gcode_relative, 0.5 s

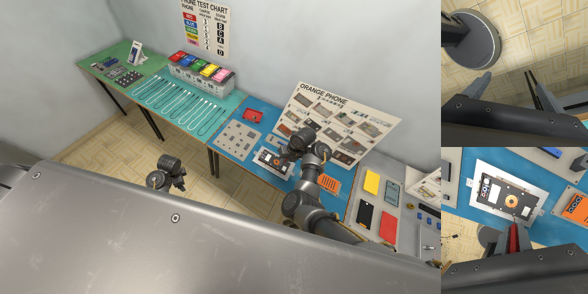R 532 -217 129, 0 0 -100, 26 -96 0, 16. L 309 287 63, 0 0 -100, 80 60 0, 94. Base. Camera 115 17 841, 50 13 -86, 26 -97 0

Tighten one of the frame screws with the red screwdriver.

T1 G91 G1 X-0.1 Y-6.2 Z-13.6 A0.1 B-0.4 C-5.6 S0.4
